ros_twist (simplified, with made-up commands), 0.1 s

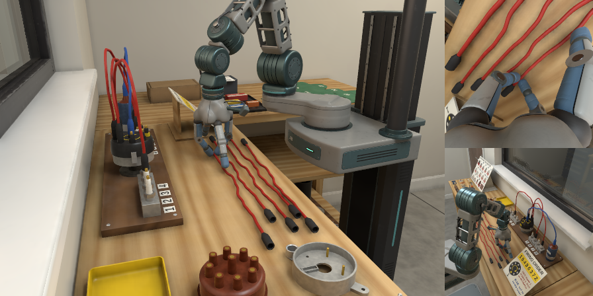R 430 -15 881, -1 -5 -100, 100 -8 -1, 2, tips 0 -9 159, 116 0 144, 0 11 159, -117 0 144. Base. Camera 755 963 1283, -32 -88 -36, -94 34 -2

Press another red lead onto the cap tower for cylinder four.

twist: {linear: {x: 0.028, y: 0.087, z: -0.011}, angular: {x: 0.00, y: 0.00, z: 0.05}}
gripper: {position: 0.000}
thumb: {thumb_x: 0.000, thumb_y: 0.000, thumb_z: 0.000}
index: {index_x: -0.022, index_y: 0.000, index_z: 0.016}
middle: {middle_x: 0.000, middle_y: 0.000, middle_z: 0.000}
ring: {ring_x: 0.020, ring_y: 0.000, ring_z: 0.017}
cmd_vel: {linear: {x: 0.000, y: 0.000}, angular: {z: 0.00}}
